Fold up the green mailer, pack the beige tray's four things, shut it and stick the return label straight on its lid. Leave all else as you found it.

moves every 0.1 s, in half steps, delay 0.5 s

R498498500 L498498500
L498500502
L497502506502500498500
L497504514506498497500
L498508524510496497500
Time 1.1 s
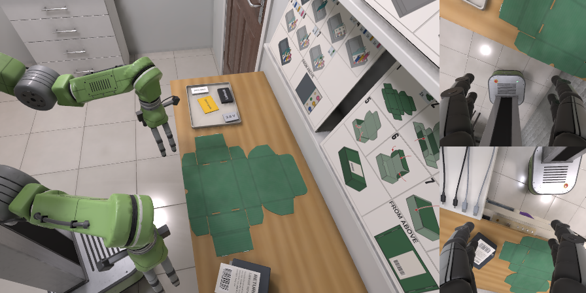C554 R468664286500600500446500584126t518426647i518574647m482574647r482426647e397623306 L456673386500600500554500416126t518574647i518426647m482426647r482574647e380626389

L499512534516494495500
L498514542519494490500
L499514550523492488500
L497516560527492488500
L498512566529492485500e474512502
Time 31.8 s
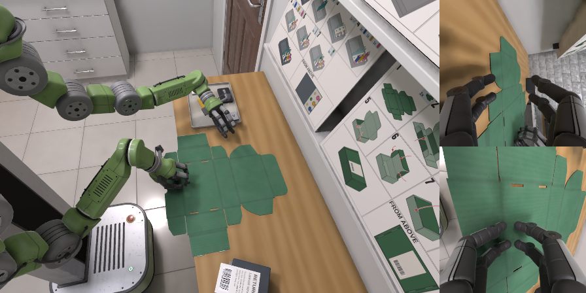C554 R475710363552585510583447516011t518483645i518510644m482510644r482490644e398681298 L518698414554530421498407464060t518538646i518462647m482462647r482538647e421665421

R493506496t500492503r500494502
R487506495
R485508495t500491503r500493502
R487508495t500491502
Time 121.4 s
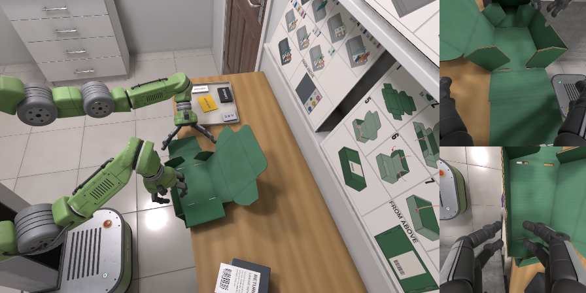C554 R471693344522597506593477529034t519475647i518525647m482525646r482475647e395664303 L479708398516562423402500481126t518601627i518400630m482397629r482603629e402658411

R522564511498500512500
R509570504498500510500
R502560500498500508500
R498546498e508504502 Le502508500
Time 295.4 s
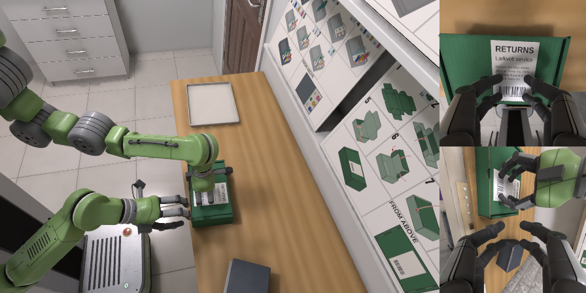C554 R481676318576561520559421516024t518480647i518520646m482520647r482480647e375664262 L495696344502600500513500401035t518526647i518475647m482474647r482526647e418641361

Li500498501
Lt500501500
L495500503
L495474503i500497501
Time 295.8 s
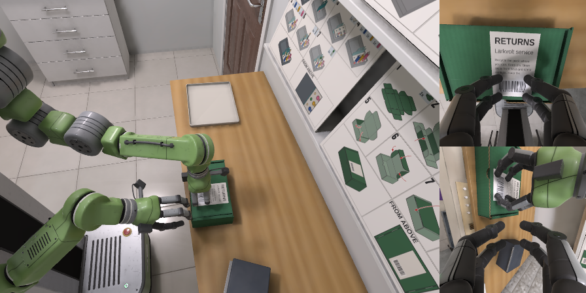C554 R481676318576561520559421516024t518480647i518520646m482520647r482480647e375664262 L492696343502600500513500401035t519526647i518475646m482474647r482526647e416641361

L496442509500500500500
L497424536501502496500i500499500
L493426568500506492500i500501500
L492446598499510484500t500499500
L490470616502512478500
L490482616502512478500
L493484600502512480500
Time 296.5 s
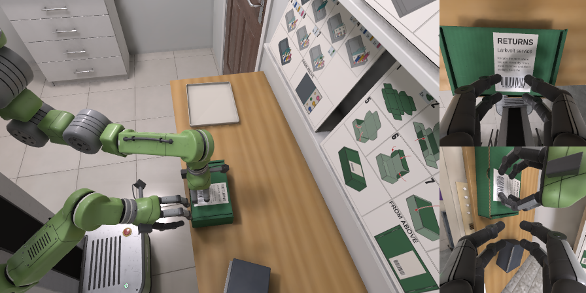C554 R481676318576561520559421516024t518480647i518520646m482520647r482480647e375664262 L492690344502600500513500401038t519527647i518473647m482474647r482526647e416638362

L496488577503508484500
L496492552504506491500
L497496526
L497498507
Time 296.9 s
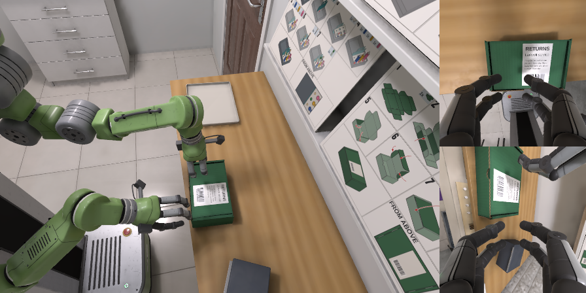C554 R481676318576561520559421516024t518480647i518520646m482520647r482480647e375664262 L491679363514599500506499400037t519526647i518473647m482474647r482526647e408638369

hold
Le516546503
hold
hold
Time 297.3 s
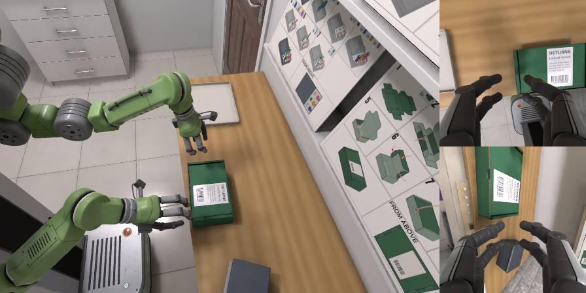C554 R481676318576561520559421516024t518480647i518520646m482520647r482480647e375664262 L490676381525597499499499400036t519526647i518474647m482474647r482526647e403642374

hold
hold
hold
hold
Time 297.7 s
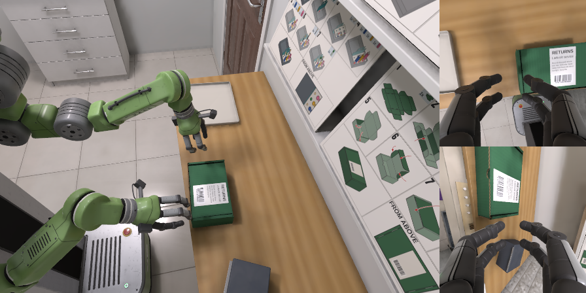C554 R481676318576561520559421516024t518480647i518520646m482520647r482480647e375664262 L490676382525597500499500400036t519526647i518474647m482474647r482526647e403642375

hold
hold
hold
hold
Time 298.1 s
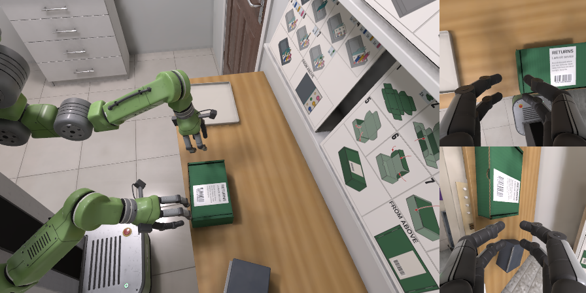C554 R481676318576561520559421516024t518480647i518520646m482520647r482480647e375664262 L490676382525597500499500400036t519526647i518474647m482474647r482526647e403642374

hold
hold
hold
hold
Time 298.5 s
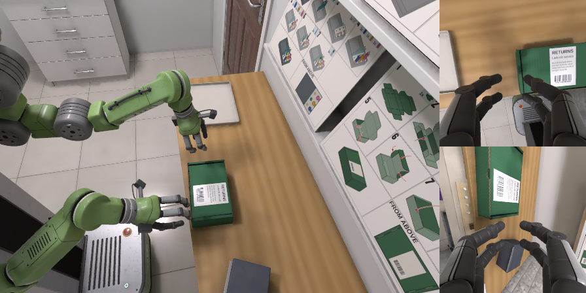C554 R481676318576561520559421516024t518480647i518520646m482520647r482480647e375664262 L490676382525597500499500400036t519526647i518474647m482474647r482526647e403642374

done
